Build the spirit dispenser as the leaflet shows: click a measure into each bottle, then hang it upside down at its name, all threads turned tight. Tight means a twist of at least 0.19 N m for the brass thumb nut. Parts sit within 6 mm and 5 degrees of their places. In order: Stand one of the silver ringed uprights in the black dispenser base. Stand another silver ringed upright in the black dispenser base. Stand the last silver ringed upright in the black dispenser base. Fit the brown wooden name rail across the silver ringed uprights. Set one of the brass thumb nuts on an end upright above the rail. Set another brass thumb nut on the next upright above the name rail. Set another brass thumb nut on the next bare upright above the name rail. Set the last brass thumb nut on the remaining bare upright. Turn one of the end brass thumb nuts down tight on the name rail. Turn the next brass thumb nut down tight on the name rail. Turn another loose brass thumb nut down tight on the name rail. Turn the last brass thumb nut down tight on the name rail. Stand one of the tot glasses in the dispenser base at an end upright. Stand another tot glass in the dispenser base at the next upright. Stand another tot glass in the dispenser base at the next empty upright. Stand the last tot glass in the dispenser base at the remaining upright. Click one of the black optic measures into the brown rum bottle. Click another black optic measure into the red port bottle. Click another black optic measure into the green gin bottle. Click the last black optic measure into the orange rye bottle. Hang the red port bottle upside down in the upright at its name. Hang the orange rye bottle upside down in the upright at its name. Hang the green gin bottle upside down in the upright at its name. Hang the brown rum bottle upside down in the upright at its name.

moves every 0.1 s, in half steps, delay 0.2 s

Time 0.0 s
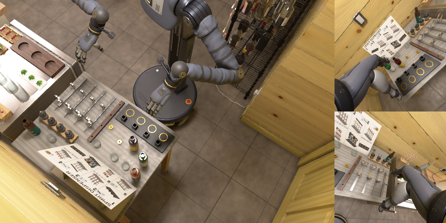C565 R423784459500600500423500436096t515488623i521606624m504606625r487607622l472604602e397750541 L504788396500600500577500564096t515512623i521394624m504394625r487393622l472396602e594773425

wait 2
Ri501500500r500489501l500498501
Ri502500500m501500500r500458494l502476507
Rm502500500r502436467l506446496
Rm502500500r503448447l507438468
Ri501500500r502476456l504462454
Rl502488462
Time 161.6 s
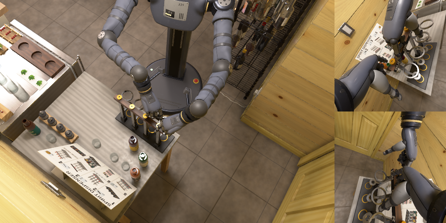C565 R499794388500600500550500413071t515488623i518604625m506543574r490540566l479539560e443768470 L519794365500600500598500521075t515512623i514389621m506456574r490460566l479461560e580771431

R484498437 L525502562i500502501
R531500456 L480500543
R535498485 L466500517
R512500511 L477500493
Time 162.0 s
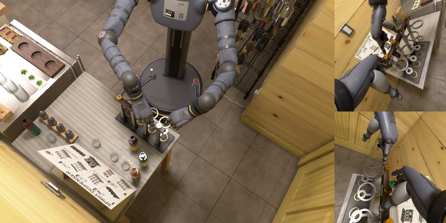C565 R492794379500600500550500413071t515488623i516604624m506543574r490540566l479539560e444766469 L526794375500600499598501521072t515512623i515394624m506456574r490460566l479461560e592779434

R499500524i500502499 L493498481
R501500528 L501500476i498496498
R509500525i503501500 L498502475i498493497
R517500523 L488502477i498491497
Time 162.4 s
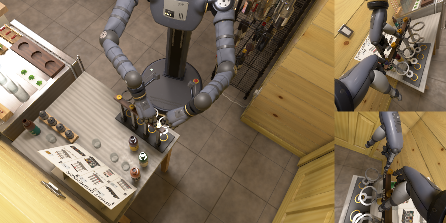C565 R494794381500600500549500413071t515488623i513604624m506543574r490540566l479539560e447766468 L522793373500600500598500521069t515512623i516400626m506456574r490460566l479461560e588778433

R525502517i505505499 L477502486i499488496
R530502510i506507498 L469500496i500486495
R532502506i505510497 L469500496i503487495
R529500508i504513496 L472498494i504489496
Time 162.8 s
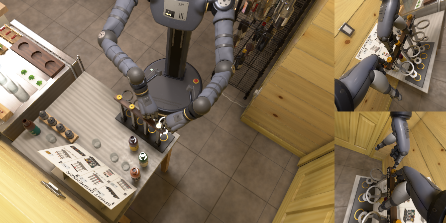C565 R497794385500600499549500413068t515488623i514597626m506543574r490540566l479539560e444768470 L520794369500600500598500521070t515512623i511399625m506456574r490460566l479461560e585775432

R500498522i501511496e481500507 L502498480i504493498
R467500533i498503499 L535498469i501500500
R445500499i497498500 L552498503i500505502
R440500450i497497501 L557500552
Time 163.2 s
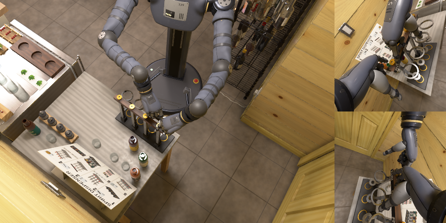C565 R499794388500600499550500413073t515488623i519609623m506543574r490540566l479539560e444768470 L518794365500600500598500521075t515512623i516388621m506456574r490460566l479461560e580772431

R474498436 L533504562
R524498452 L488502548
R537500479 L467500523
R519502507 L473500498
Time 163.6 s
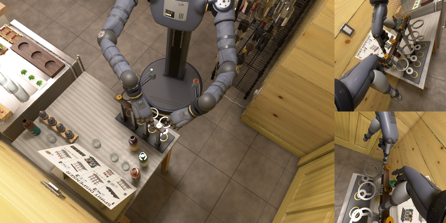C565 R492794379500600500550500413072t515488623i515606624m506543574r490540566l479539560e444766470 L526794374500600499598501521073t515512623i515394623m506456574r490460566l479461560e591779434

R502500522 L490498480
R498500527 L501500476
R506500527i504498501 L500502474
R518498524i505498501 L491500475i497492497
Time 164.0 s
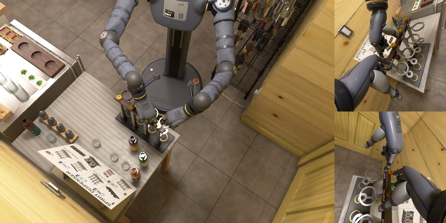C565 R494794380500600500549500413073t515488623i512607623m506543574r490540566l479539560e447766468 L522793374500600500598500520069t515512623i517400626m506456574r490460566l479461560e588779434

R525498517i506500501 L480500484i498490496
R530502510i507505499 L471500495i499488496
R530502507i505509498 L470500498i502489496
R531500508i503512496 L471500495500502500500
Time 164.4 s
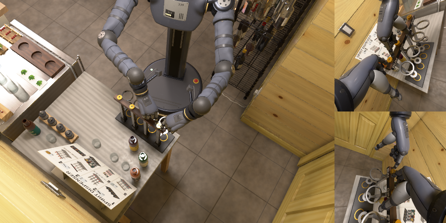C565 R497794384500600500549500413067t515488623i515597626m506543574r490540566l479539560e444768470 L520794369500600500598500521070t515512623i512398624m506456574r490460566l479461560e584775432

R507498519i501510497 L495500482i503500500
R471500533i498503499e457506522 L529498467i501502501
R448500507i497501499e462498519 L550498492i500502501
R441500459 L556500543
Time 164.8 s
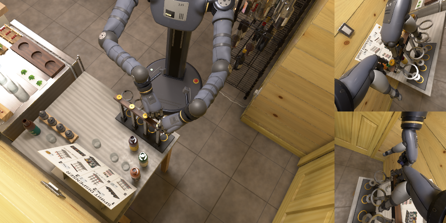C565 R500794388500600500550500413072t515488623i519607624m506543574r490540566l479539560e444769470 L518794366500600500598500521073t515512623i515393623m506456574r490460566l479461560e580772432

R465498437 L541502564
R514500448i499500500 L497500552
R537498472 L468500528
R523500502 L471500502
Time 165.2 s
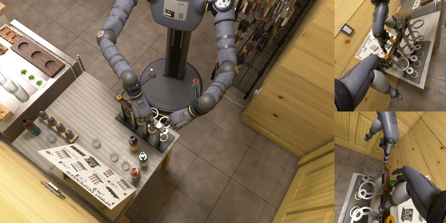C565 R491794380500600500550500413072t515488623i516606623m506543574r490540566l479539560e443766470 L527794374500600500598500521072t515512623i515394624m506456574r490460566l479461560e590779434

R503500519 L488500484
R498500527 L499500477
R504500528i504496502 L503502475i498495498
R513500525 L494500475i498492497
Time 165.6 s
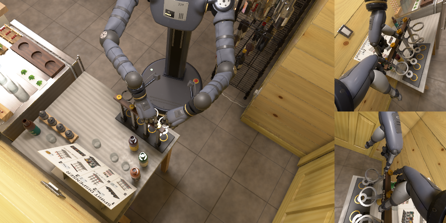C565 R495794380500600500549500413073t515488623i512609622m506543574r490540566l479539560e447766468 L522794374500600500598500520070t515512623i517400626m506456574r490460566l479461560e588779434

R523500521i506496502 L481500481i498491497
R532500513i507498502 L473498491i500491497
R540500510i509501501 L473498498i501491497
R540502510 L475496497i503493498
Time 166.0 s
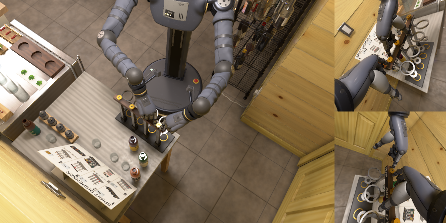C565 R495794384500600499548499412070t515488623i511601624m506543574r490540566l479539560e443767470 L520794369500600500598500521070t515512623i513398624m506456574r490460566l479461560e584775432

R520502516i504506498 L495500484i502499500
R479502530i499504499 L523500469i501503501
R449500516i497503499 L542500485i500504502
R438498470i496503499 L554498532e567536509
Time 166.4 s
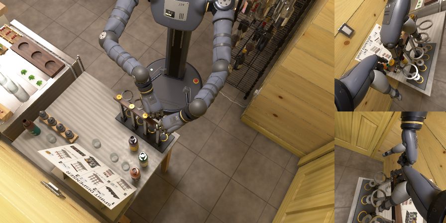C565 R501794387500600499550500413070t515488623i519603625m506543574r490540566l479539560e445768470 L518794366500600500598500521074t515512623i515390622m506456574r490460566l479461560e580772432

R449498442 L555500560
R477498460 L537502540
hold
hold
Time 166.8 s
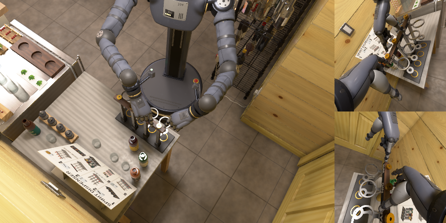C565 R489794381500600500550500413072t515488623i516606624m506543574r490540566l479539560e442767471 L528794373500600500598500521072t515512623i515394623m506456574r490460566l479461560e591778433

hold
hold
hold
R506500498 L504500500
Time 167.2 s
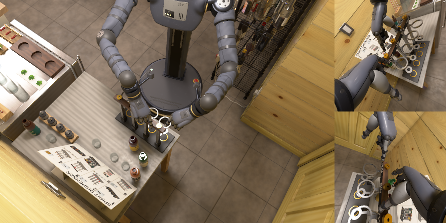C565 R489794381500600500550500413072t515488623i515606624m506543574r490540566l479539560e443767470 L528794373500600500598500521072t515512623i515394623m506456574r490460566l479461560e592779434

R504500500 L503498501
hold
hold
hold
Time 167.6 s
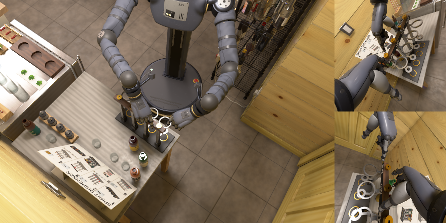C565 R490794381500600500550500413072t515488623i515606624m506543574r490540566l479539560e443767470 L529794373500600500598500521072t515512623i515394623m506456574r490460566l479461560e593779434

hold
R524500485 L478502514
R543500475 L457502525
R535500492e521488489 L466500510
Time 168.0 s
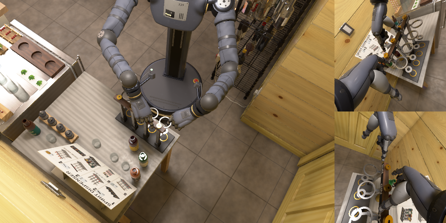C565 R490794380500600500550500413072t515488623i515606624m506543574r490540566l479539560e443767470 L528794373500600500598500521072t515512623i515394624m506456574r490460566l479461560e593779434

R513500513 L485500488
R497500525 L498500478
R498500530 L501500476
R507500526i505495502 L496500474i497494498
